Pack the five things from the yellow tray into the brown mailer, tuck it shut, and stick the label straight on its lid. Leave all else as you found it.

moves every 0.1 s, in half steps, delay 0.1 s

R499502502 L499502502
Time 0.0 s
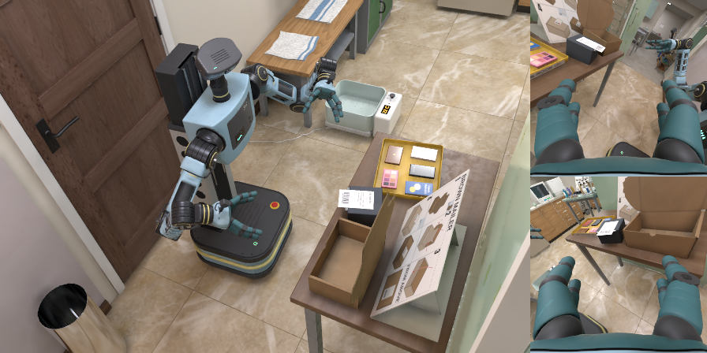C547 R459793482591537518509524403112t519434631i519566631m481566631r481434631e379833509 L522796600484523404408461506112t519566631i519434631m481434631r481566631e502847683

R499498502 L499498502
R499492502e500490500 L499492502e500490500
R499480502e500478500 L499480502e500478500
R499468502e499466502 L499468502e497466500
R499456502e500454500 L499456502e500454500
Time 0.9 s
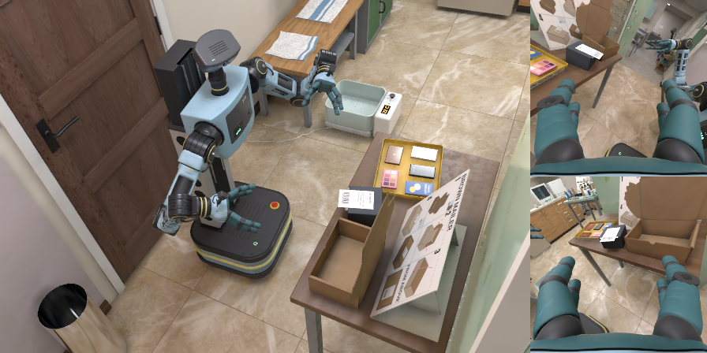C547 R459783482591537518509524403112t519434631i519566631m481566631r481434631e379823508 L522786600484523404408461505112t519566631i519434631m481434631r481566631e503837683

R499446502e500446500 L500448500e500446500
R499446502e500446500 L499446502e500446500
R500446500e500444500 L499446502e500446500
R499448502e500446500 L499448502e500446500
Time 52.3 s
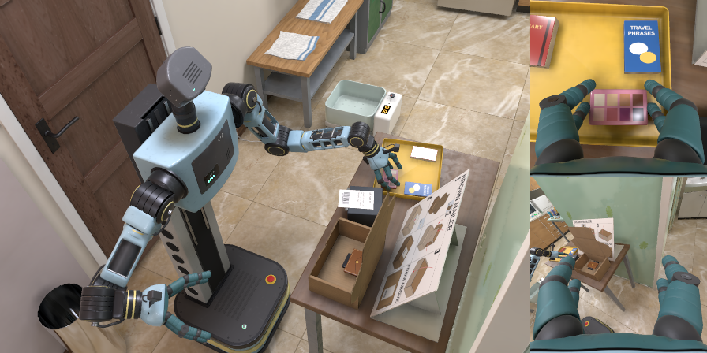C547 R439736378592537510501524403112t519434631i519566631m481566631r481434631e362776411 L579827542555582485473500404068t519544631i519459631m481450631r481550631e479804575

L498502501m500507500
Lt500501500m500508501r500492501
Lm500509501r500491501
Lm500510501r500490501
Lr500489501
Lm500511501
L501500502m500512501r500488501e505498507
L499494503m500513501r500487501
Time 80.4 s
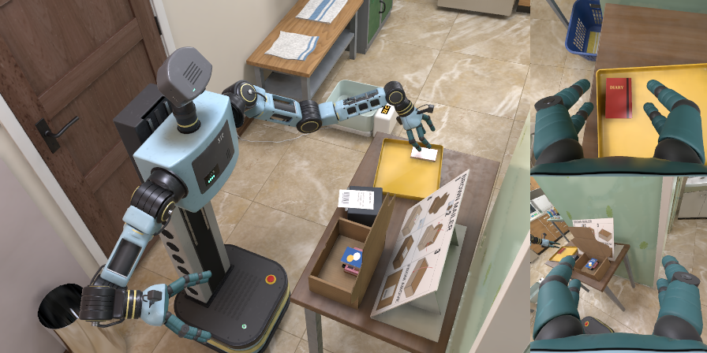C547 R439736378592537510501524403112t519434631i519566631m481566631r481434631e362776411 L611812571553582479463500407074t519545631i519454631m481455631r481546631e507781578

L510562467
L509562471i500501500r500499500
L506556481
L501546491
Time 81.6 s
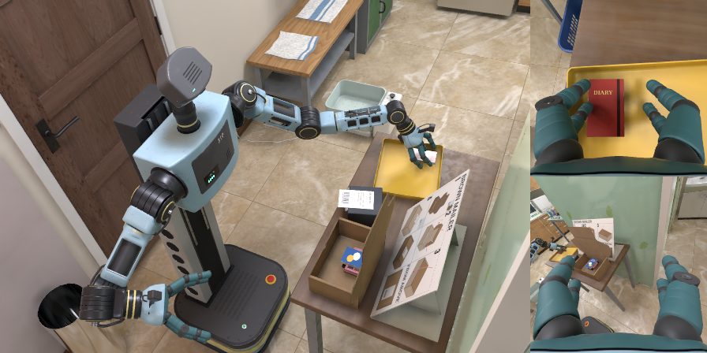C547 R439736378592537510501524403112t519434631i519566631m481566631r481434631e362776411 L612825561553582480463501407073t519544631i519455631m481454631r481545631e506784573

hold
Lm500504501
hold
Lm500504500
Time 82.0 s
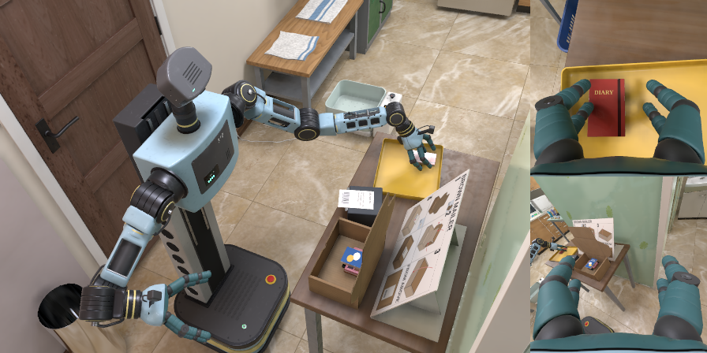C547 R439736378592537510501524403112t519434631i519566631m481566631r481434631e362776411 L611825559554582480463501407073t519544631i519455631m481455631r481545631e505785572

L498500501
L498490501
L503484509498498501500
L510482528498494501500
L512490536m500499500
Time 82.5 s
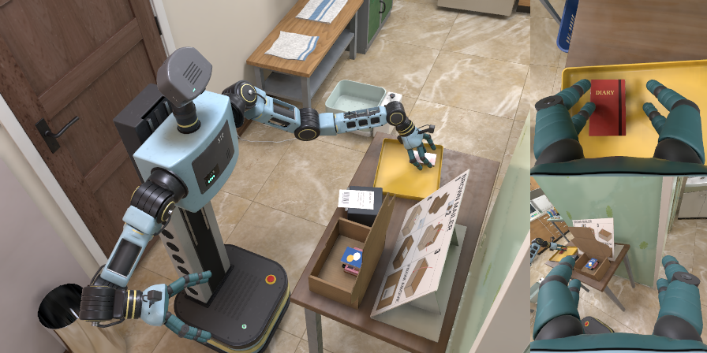C547 R439736378592537510501524403112t519434631i519566631m481566631r481434631e362776411 L611824560553582479463501407073t519544631i519455631m481458631r481545631e505785572

L508502529m500498500
L503516514
L499528504
L498530501m500499500
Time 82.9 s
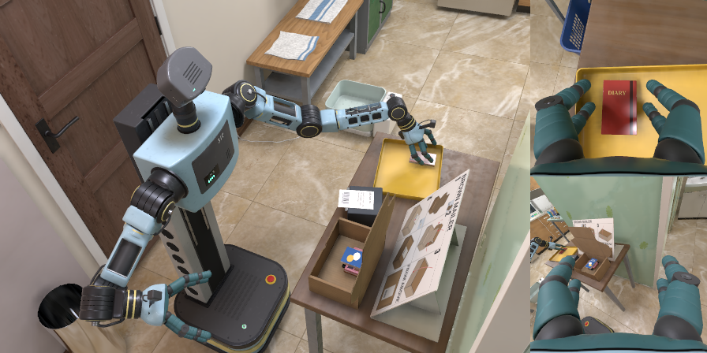C547 R439736378592537510501524403112t519434631i519566631m481566631r481434631e362776411 L613823564554582480465500406073t519544631i519455631m481457631r481545631e507782573

hold
hold
hold
hold
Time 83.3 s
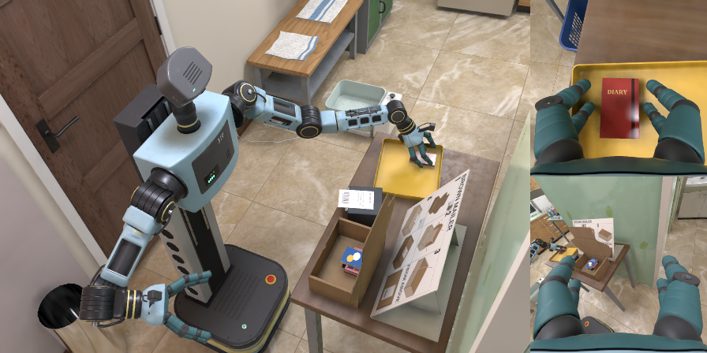C547 R439736378592537510501524403112t519434631i519566631m481566631r481434631e362776411 L613827564554582480465500406073t519544631i519455631m481456631r481545631e507783573

Lt500488500i500512500m500512500r500488500
L501504502
Lt500489500i500511500m500512500r500488500
Lt500496499i500507499m500508499r500492499
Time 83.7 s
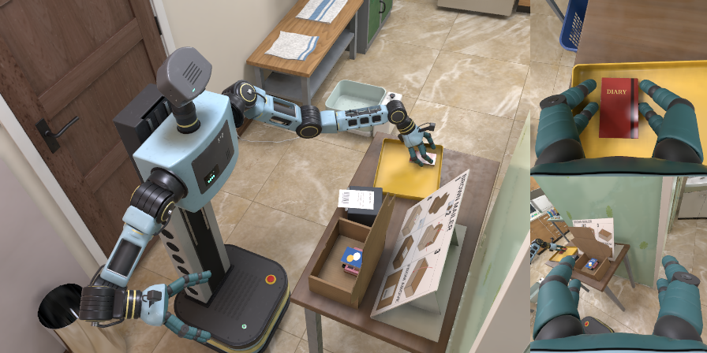C547 R439736378592537510501524403112t519434631i519566631m481566631r481434631e362776411 L613827564554582480466500406053t519534631i519465631m481463631r481536631e507783573

Lt500492498i500514497m500516497r500484497
Lt500487497i500522495m500525495r500475495
Lt500487497i500520495m500526494r500474494
Lt500506502i500492502m500504500r500496500
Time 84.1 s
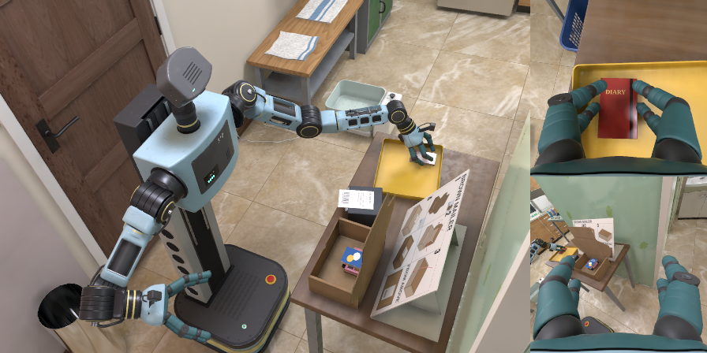C547 R439736378592537510501524403112t519434631i519566631m481566631r481434631e362776411 L613827564554582480466500406025t519523629i519481628m481465631r481534631e507782573

Lm500505501
L498506501m500506500r500495500
Li500492501m500507500r500494500
Lm500508499r500493500
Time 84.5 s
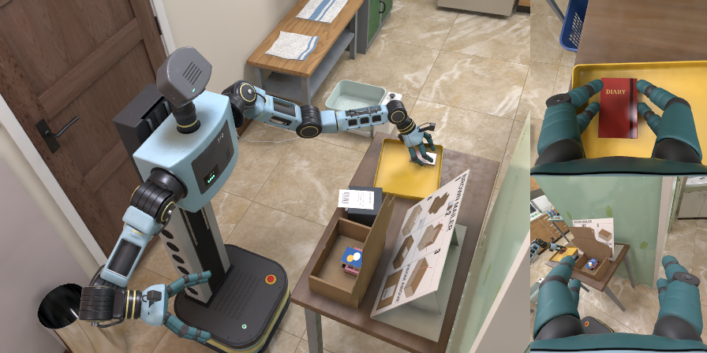C547 R439736378592537510501524403112t519434631i519566631m481566631r481434631e362776411 L613827564554582480466500406044t519531631i519471631m481465631r481535631e507783573

L500504500m500509499r500492500
L500502500m500510499r500491500
L497490499
L494468494m500511499r500490499
L483444482m500512499r500489499e487514511
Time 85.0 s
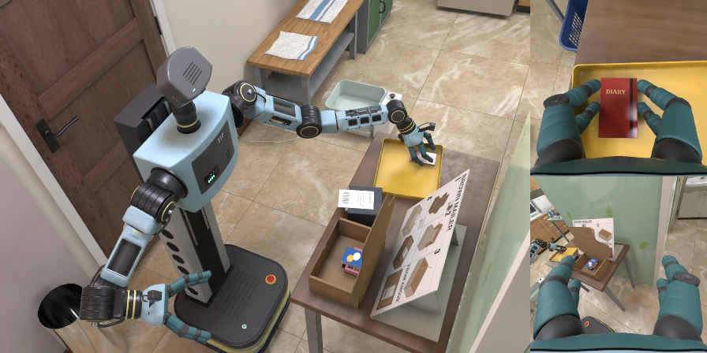C547 R439736378592537510501524403112t519434631i519566631m481566631r481434631e362776411 L613826564554582480465500406046t519531631i519469631m481465631r481535632e507783573

L468428469m500512499e481520511
L451424451500502500500m500513498r500488498
L437426433m500513498r500487498
L423430419498504501500m500514498r500486498
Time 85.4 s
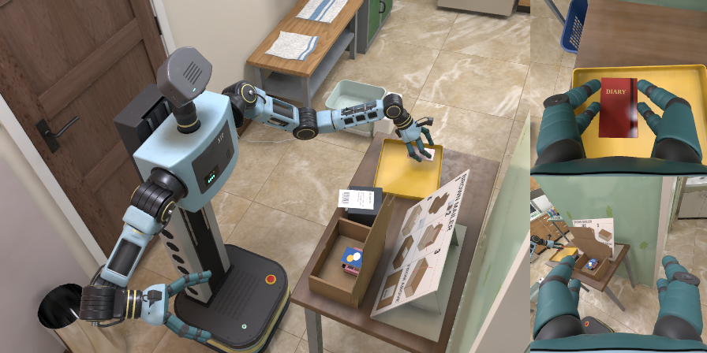C547 R439736378592537510501524403112t519434631i519566631m481566631r481434631e362776411 L607815558554582480465500406046t519531631i519469631m481466632r481535632e504786574

L414436409r500485497
L407442403498504501500m500515498
L406448401m500516497r500484497
L405456397501504502500r500484497
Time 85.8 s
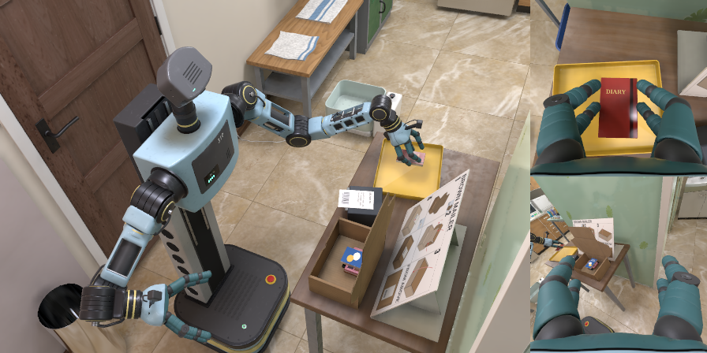C547 R439736378592537510501524403112t519434631i519566631m481566631r481434631e362776411 L594804543554582479464500407046t519531631i519469631m481466632r481535632e498792572

L405462396499504503500m500517497r500483497
L404466394499506503500m500518496r500482496
L403468392e481516462
L405474391m500519496r500481496
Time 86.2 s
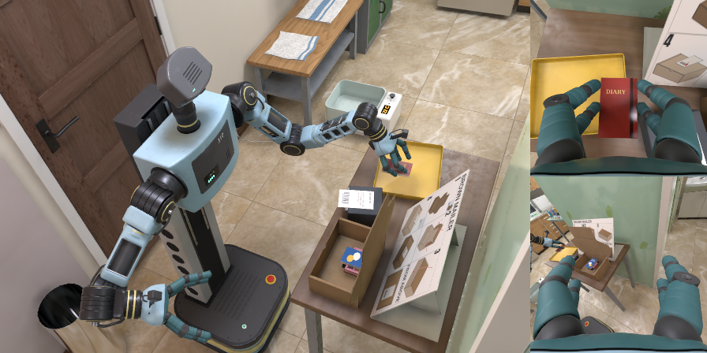C547 R439736378592537510501524403112t519434631i519566631m481566631r481434631e362776411 L578797526553582478462500408046t519531631i519469631m481466632r481534632e493797567

L404478389501504502500
L408482386498506501500m500520496r500480496
L409486383498506501500r500480495
L410492381498506501500m500521495r500479495
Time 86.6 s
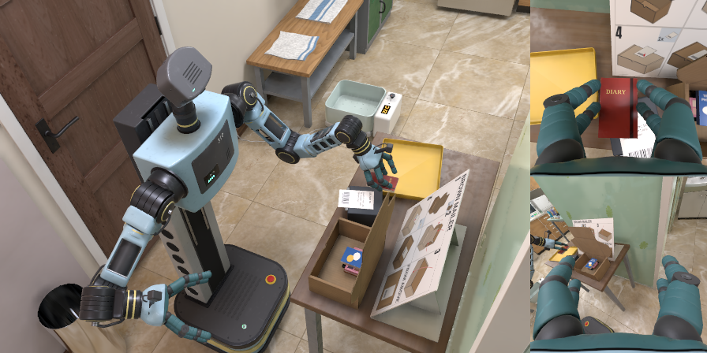C547 R439736378592537510501524403112t519434631i519566631m481566631r481434631e362776411 L563794508553582477460500408046t519531631i519469631m481466631r481534631e490799559

L414496380m500522495r500478495e485500438
L418502378500506500500e487496437
L423508376498506501500m500523495r500477495e484492436
L431516376499506503500m500523494r500477494
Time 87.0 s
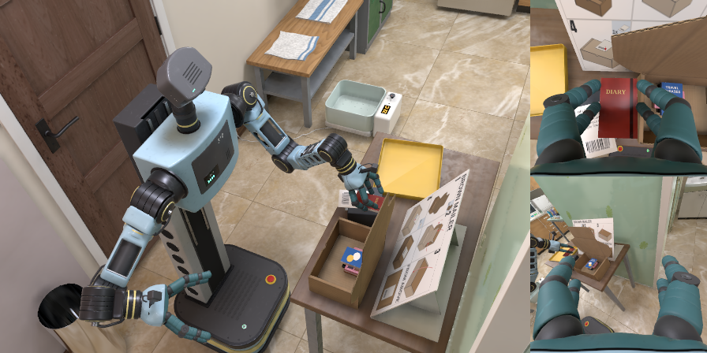C547 R439736378592537510501524403112t519434631i519566631m481566631r481434631e362776411 L548793485552582476457501410046t519531631i519469631m481466631r481534631e487799546

L443524372498506501500m500524494r500476494
L455536371498506501500
L468546371500506500500m500525494r500475494
L480544395498506501500m500525493
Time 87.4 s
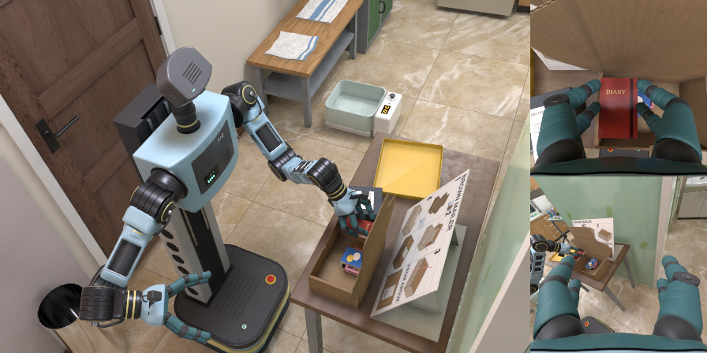C547 R439736378592537510501524403112t519434631i519566631m481566631r481434631e362776411 L540797466551582475455500411046t519531631i519469631m481466631r481534631e484797537

L488530434m500526493r500474493
hold
L498506494497502499500m500527493r500473493
Lm500527492
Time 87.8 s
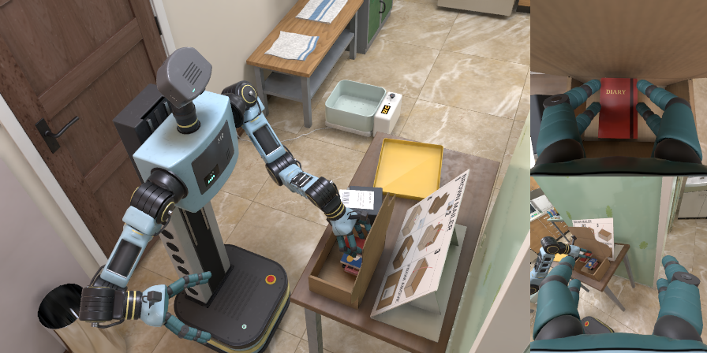C547 R439736378592537510501524403112t519434631i519566631m481566631r481434631e362776411 L538802455550582474454500411046t519531631i519469631m481466631r481534631e482794530

L501502502m500528492r500472492
hold
L501510502m500529492r500471492
L501536502e498510513
L499558503m500529491r500470491e494516519
